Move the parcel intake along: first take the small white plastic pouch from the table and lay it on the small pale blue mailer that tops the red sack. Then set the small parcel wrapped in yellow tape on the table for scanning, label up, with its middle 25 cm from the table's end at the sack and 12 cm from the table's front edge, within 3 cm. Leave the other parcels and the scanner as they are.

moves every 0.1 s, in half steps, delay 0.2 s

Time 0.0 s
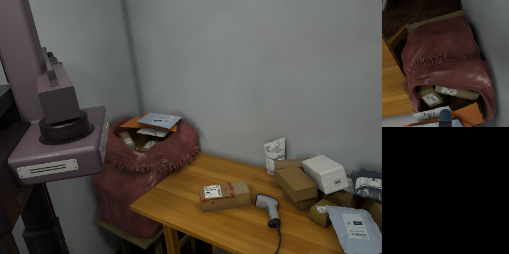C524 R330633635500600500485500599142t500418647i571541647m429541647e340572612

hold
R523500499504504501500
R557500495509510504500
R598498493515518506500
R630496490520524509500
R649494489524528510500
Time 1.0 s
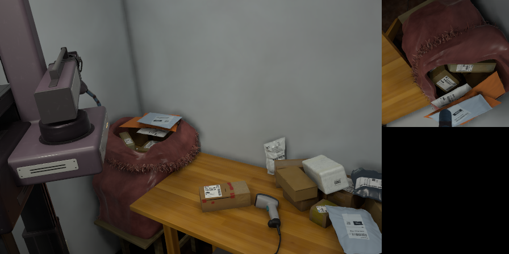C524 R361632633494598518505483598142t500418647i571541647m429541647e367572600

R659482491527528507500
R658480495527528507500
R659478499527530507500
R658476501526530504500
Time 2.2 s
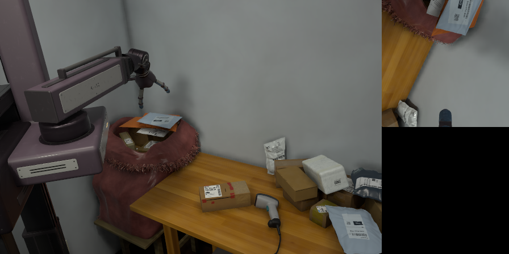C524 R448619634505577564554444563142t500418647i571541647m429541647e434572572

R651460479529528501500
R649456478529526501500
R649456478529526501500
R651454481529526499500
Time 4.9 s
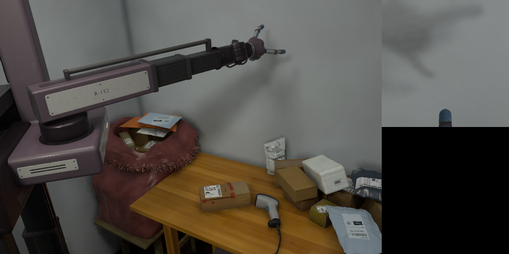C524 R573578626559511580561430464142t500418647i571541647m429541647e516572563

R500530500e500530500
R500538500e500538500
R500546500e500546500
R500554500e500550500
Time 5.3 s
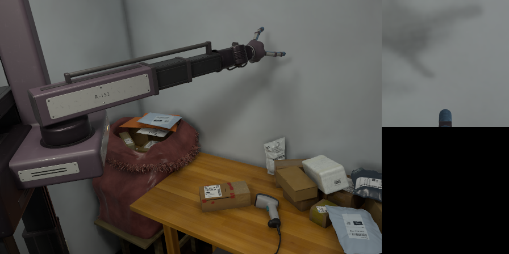C524 R573582626559510580561430464142t500418647i571541647m429541647e516575563

R500560500e500554500
R500568500e500556500
R500568500e502556500
R500566500e500556500
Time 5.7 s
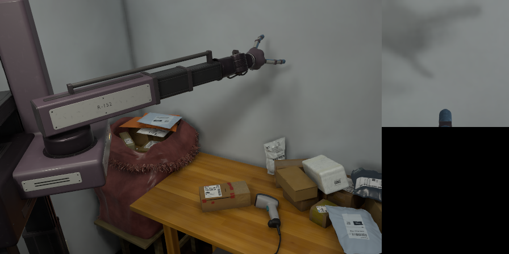C524 R573590626559511580561430464142t500418647i571541647m429541647e516584563

R500560498e500556500
R500560498e500556500
R500560498e500556500
R500560500e500556500
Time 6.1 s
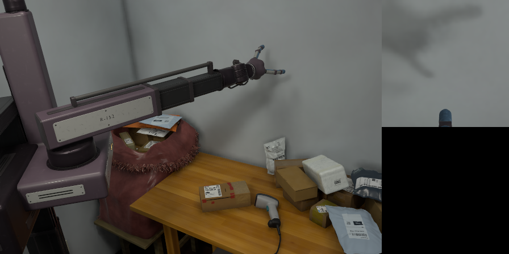C524 R573601626559512580562430465142t500418647i571541647m429541647e516594564

R500562500e500556500
R500562500e500556500
R500560500e500556500
R500558500e500556500
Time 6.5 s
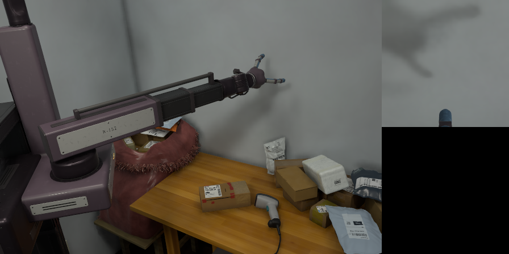C524 R573611626559512580562430465142t500418647i571541647m429541647e516604563

R500560500e500556500
R500562500e500556500
R500562500e500556500
R500558500e500556500
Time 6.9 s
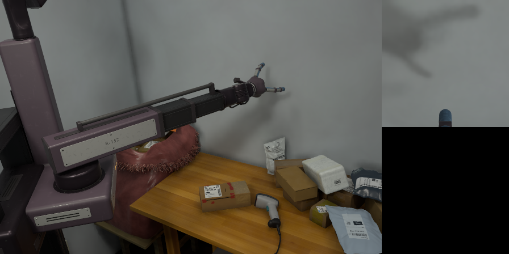C524 R573621626559512580562430465142t500418647i571541647m429541647e516614563

R500560500e500556500
R500560500e500556500
R500562500e500556500
R500562500e500556500
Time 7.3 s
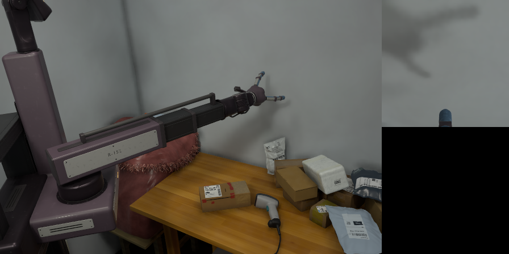C524 R573631626559512580562430465142t500418647i571541647m429541647e516624563

R500560500e500556500
R500560500e500556500
R500560498e500556500
R500562498e500556500
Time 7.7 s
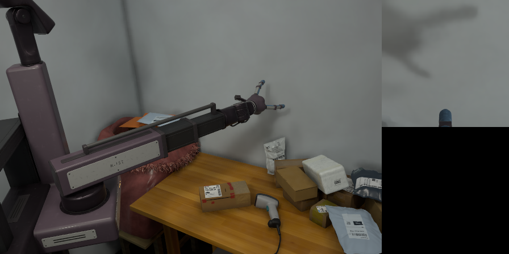C524 R573641626559512580562430465142t500418647i571541647m429541647e516634564

R500560498e500556500
R500560500e502556500
R502560500e502556500
R502562500e502556500
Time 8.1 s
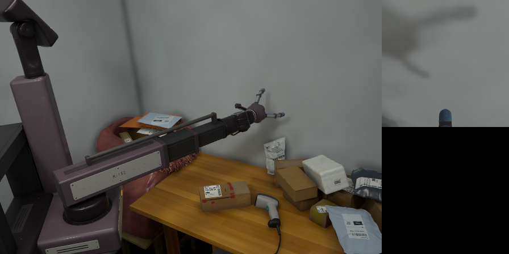C524 R573651626559512580562430465142t500418647i571541647m429541647e516644563

R500562500e500556500
R500560500e500556500
R500558500e500556500
R500558500e500556500
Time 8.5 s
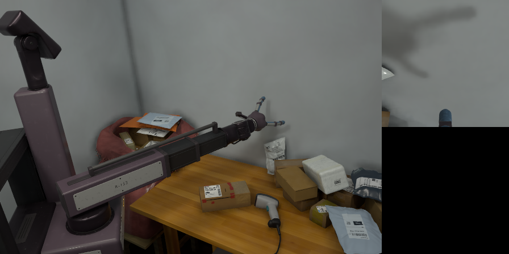C524 R573661626559512580562430465142t500418647i571541647m429541647e516654563

R500556500e500556500
R500550500e500556500
R500542500e500548500
R500532500e500536500
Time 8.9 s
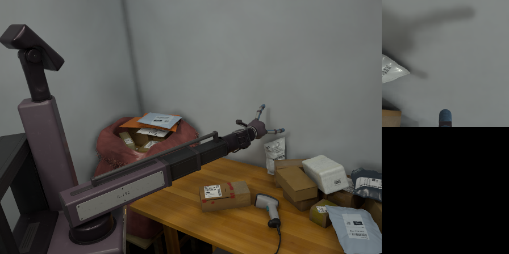C524 R573672626559512580562430464142t500418647i571541647m429541647e516666563

R500524500e500524500
R500514500e500514500
hold
hold
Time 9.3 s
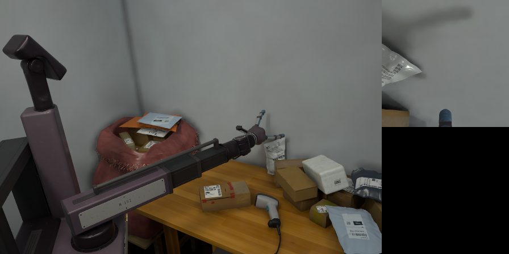C524 R573678626559510580561430464142t500418647i571541647m429541647e516672563

hold
R500502500
R500510500e500512500
R500526500e500526500
R500544500e500542500
R500558500e500552500
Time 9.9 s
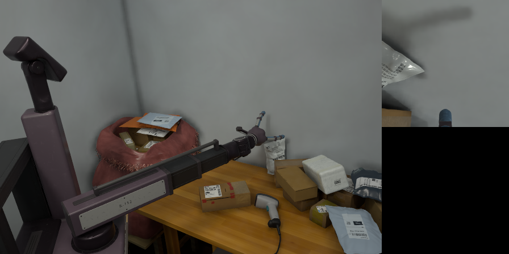C524 R573679626559511580561430464142t500418647i571541647m429541647e516673563

R500570498e500556500
R500566498e500556500
R500562500e500556500
R500562500e500556500
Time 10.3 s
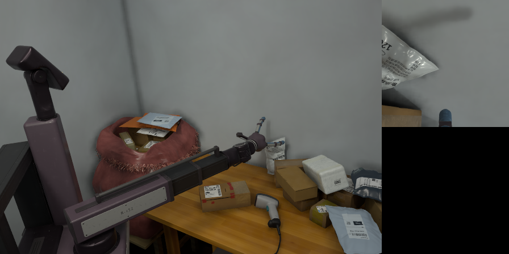C524 R573687626559511580561430464142t500418647i571541647m429541647e516680563

R500560500e500554500
R500562500e500556500
R500558500e500556500
R500552500e500556500
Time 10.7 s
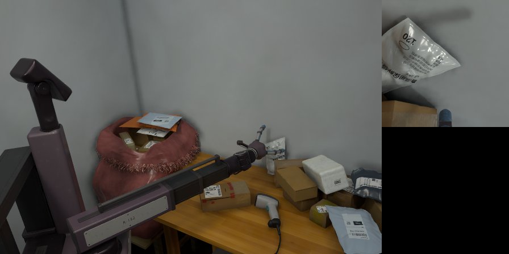C524 R573698626559512580562430465142t500418647i571541647m429541647e516690563

R500538500e500544500
hold
hold
hold
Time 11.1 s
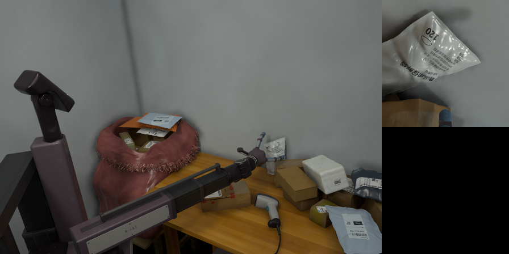C524 R573707626559511580561430464142t500418647i571541647m429541647e516700563

R510498511
R521500526
R531500540
R536500548
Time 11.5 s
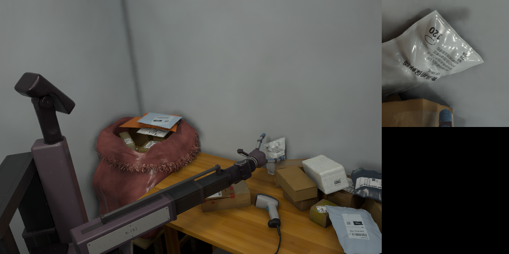C524 R574707627559510580561430464142t500418647i571541647m429541647e517701565

R536500548
R533500543
R528500536
R522500528
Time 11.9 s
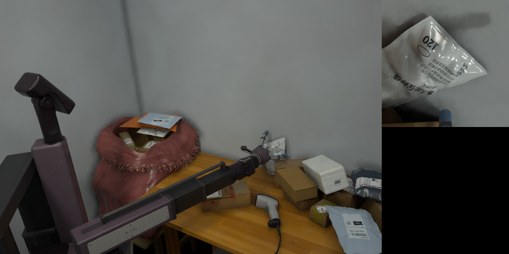C524 R580708635559511580561430464142t500418647i571541647m429541647e523701573

R514500518
hold
hold
hold
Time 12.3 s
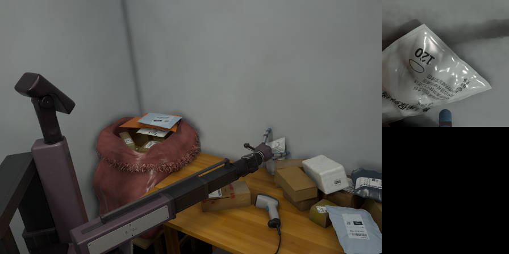C524 R583708640559511580561430464142t500418647i571541647m429541647e526701576

Rt500504500i497499500m503499500
Rt500509502i489494503m511494503
Rt500533507i478487506m522487506
Rt500533506i478487505m522487505
Rt500532503i478487503m522487503
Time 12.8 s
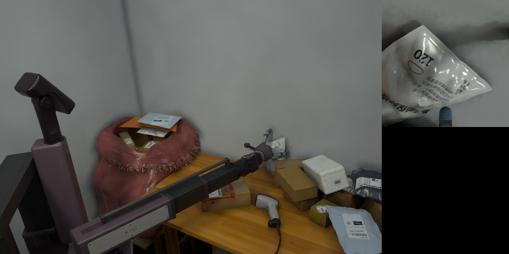C524 R583708640559511580561430464122t500432650i560535650m440535650e526701576

Rt500521499i478487500m522487500
Rt500515498i478487498m522487499
Rt500513497i482490497m518488498
Rt500515495i488493496m515490497
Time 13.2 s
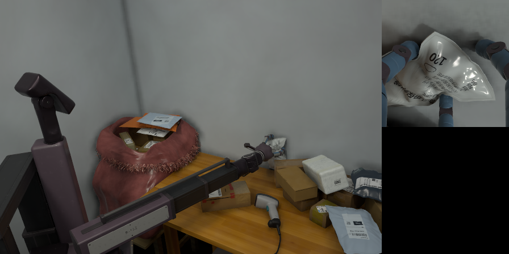C524 R583708640559511580561430464064t500461653i532519652m462524652e526701576

Rt500514494i491495495m513491496
Rm512491496
Rm512491496
Rm511492496
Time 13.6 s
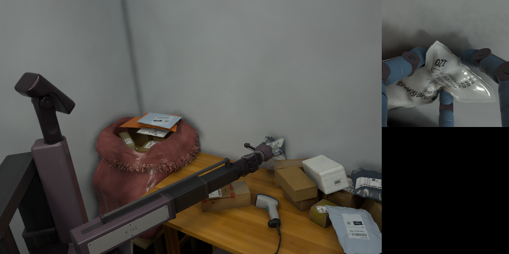C524 R583708639559511580561430464044t500471648i522513648m469519651e526701576

hold
R500498502
R492490492505500497500
R481480477508500494500
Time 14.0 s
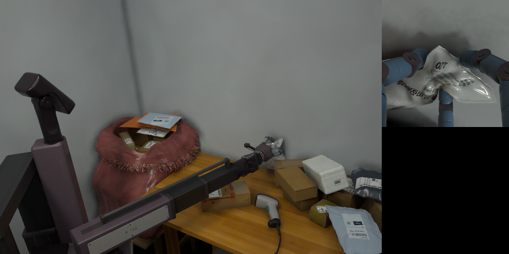C524 R583708639559511580561430464042t500472648i522513648m472517649e526701576

R470470462513498491500
R466464455515498489500
R472470462
R485482478507500496500
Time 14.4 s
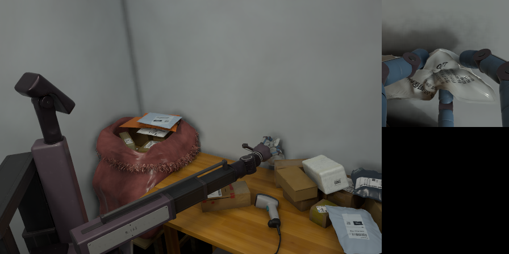C524 R579703634559503581559429460040t500472648i522513648m473516649e522701571

Rt500505499
hold
R500498500
hold
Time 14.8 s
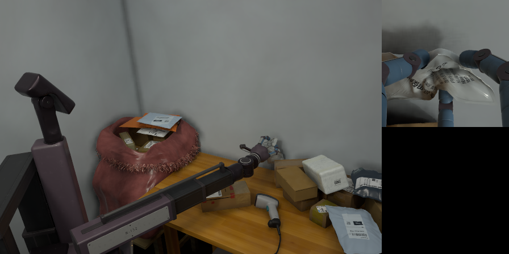C524 R577701631559500581557430458040t500472648i522513647m474516649e520701568

hold
hold
R500494500
R500486500e498486500
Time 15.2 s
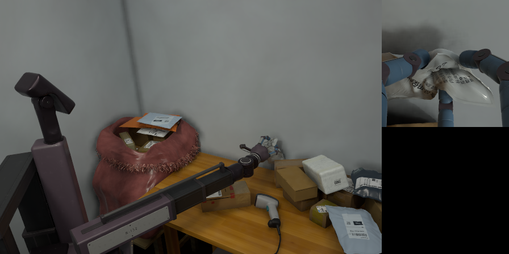C524 R577701631559500581557430458040t500472648i522513647m474516649e520701568

R500476500e498478500
R500470500e498470500
R500462500e498462500
R500454500e498456500
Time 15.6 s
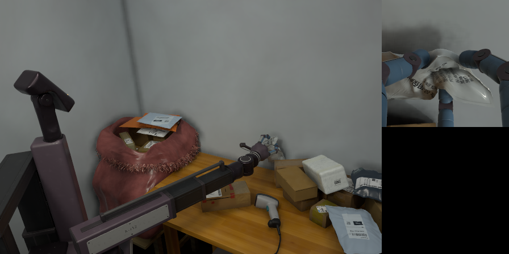C524 R577698631559500581557430458040t500472648i522513647m474516649e520698568

R500446500e498450500
R500440500e498446500
R500432500e498444500
R500432500e498444500
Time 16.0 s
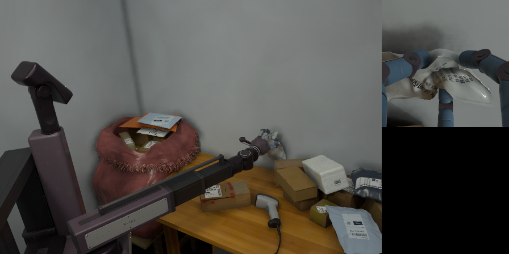C524 R577689631559500581557430458039t500472648i522513647m474516648e520689568

R498434500e498444500
R498436500e498444500
R500436500e498444500
R500438500e500444500
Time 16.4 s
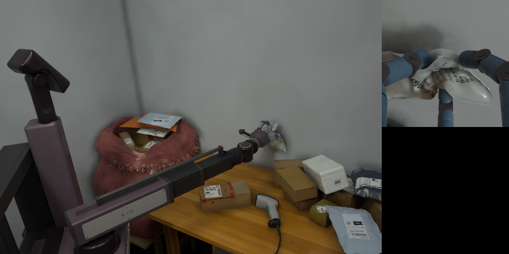C524 R577679631559498581557430457039t500472648i522513647m474516648e520682568

R500440500e500444500
R500440498e500444500
R500440498e500444500
R500438500e500444500
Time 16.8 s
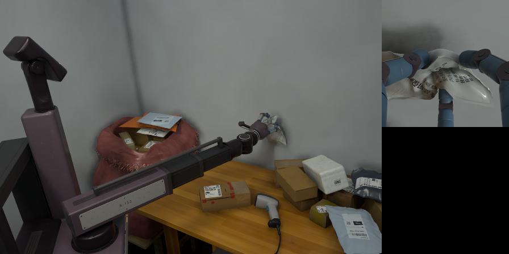C524 R577669631559498581557430457039t500472648i522513647m474516648e520672568

R500438500e500444500
R500438500e500444500
R500438500e500444500
R500440500e500444500
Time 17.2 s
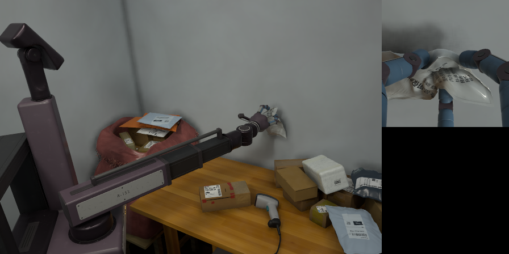C524 R577659631559498581557430457039t500472648i522513647m474516648e520662568

R500440500e500444500
R500438500e500444500
R500438500e500444500
R500436500e500444500
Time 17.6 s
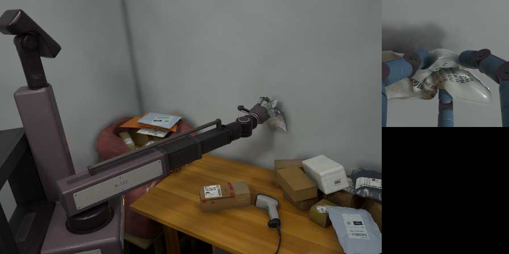C524 R577648631559498581557430457039t500472648i522513647m474516648e520649568

R500438500e500444500
R500438500e500444500
R500438500e500444500
R500440500e500444500
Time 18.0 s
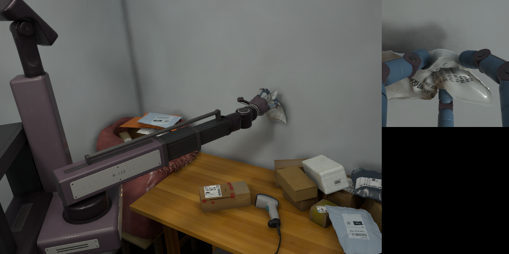C524 R577638631559498581556430457039t500472648i522513647m474516648e520639568

R500440500e500444500
R500440498e500444500
R500438498e500444500
R500438498e500444500
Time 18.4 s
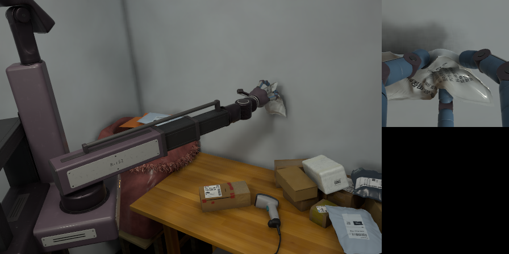C524 R577629632559498581557430457039t500472648i522513647m474516648e520632568

R500440500e500444500
R500440500e500444500
R500438500e500444502
R500438500e500444500
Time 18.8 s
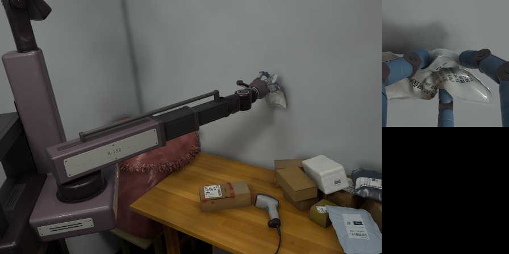C524 R577618631559498581557430457039t500472648i522513647m474516648e520619568

R500438500e500444500
R500442500e500444500
R500448500e500444500
R500458500e500450500
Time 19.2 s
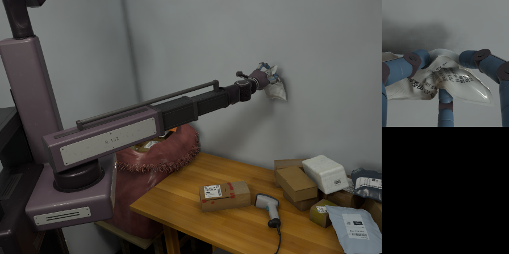C524 R577609631559498581557430457039t500472648i522513647m474516648e520612568

R500466500e500462500
R500476500e500476500
R500484500e500486500
hold
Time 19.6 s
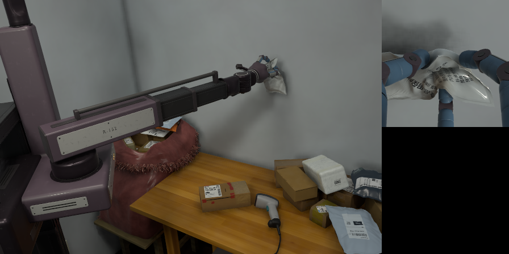C524 R577602631559500581557430458039t500472648i522513647m474516648e520603568

hold
hold
hold
hold
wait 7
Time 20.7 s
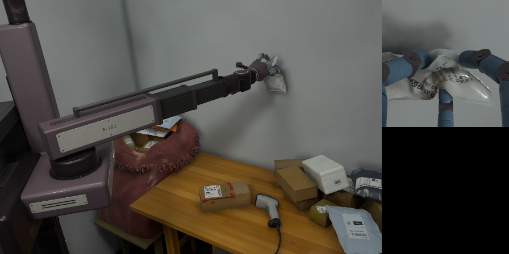C524 R577601631559500581557430458039t500472648i522513647m474516648e520601568

hold
hold
hold
hold
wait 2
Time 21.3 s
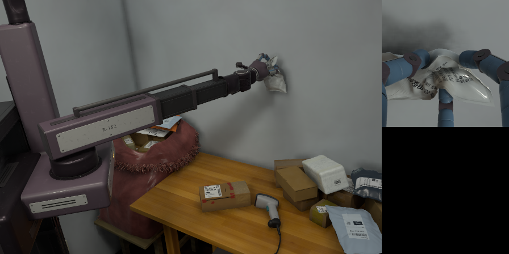C524 R577601631559500581557430458039t500472648i522513647m474516648e520601568

hold
hold
hold
hold
hold
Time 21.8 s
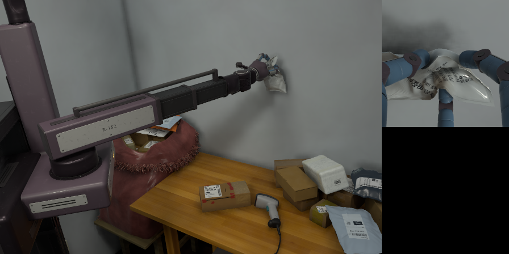C524 R577601631559500581557430458039t500472648i522513647m474516648e520601568

hold
hold
R473520510492496506500
R444542519485490513500
R410564532476484521500
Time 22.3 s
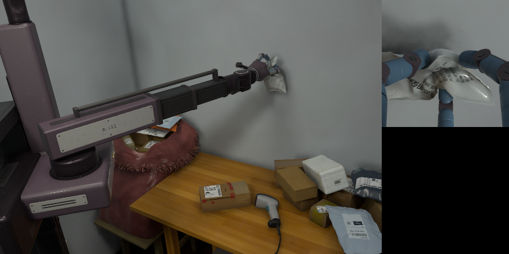C524 R576602632559501581558430459039t500472648i522513647m474516648e519601568

R394578540471480526500
R384588544466480529500
R380590547462478528500
R375590548461478526500
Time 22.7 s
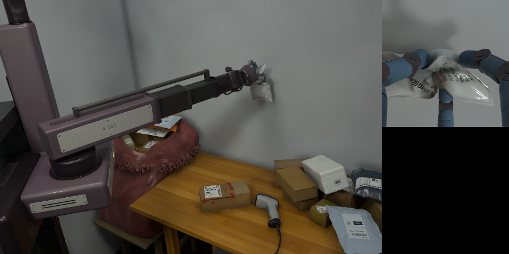C524 R561612637550518585569432474039t500472648i522513647m474516648e512601570

R372584551461476524500
R371578557464472522500
R371570564467468519500
R370560569470464515500
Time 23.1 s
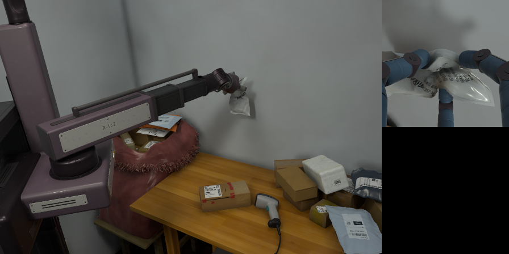C524 R536629647532546583581442502039t500472648i522513647m474516648e498601579

R367552573472462514500
R366542579475458510500
R367534583477456509500
R368530585478454505500
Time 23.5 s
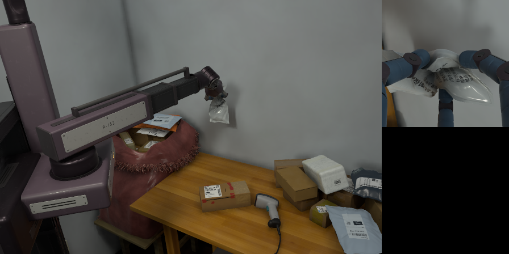C524 R515639658512561579583450526039t500472648i522513647m474516648e492601589

R368528587480452505500
R366526587481452504500
R366526587481452502500
R366524587482454500500
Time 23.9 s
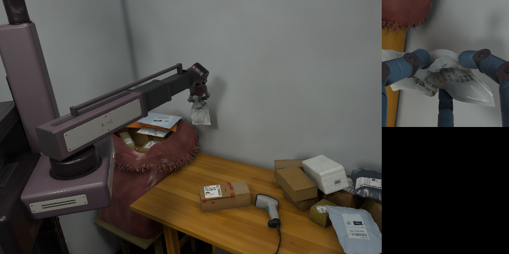C524 R491644672490570570573457554039t500472648i521513647m474516648e484601606

R365524589482454498500
R365522589482454498500
R365522589483454496500
R363522588483454494500
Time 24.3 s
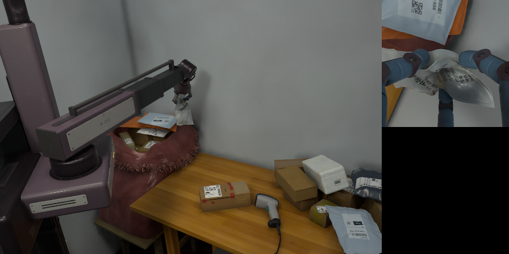C524 R467649687472578556554464576039t500472648i521513647m474516648e474601627

R363520588483454492500
R371518584485456492500
R383516577488460491500
R403512563490466491500
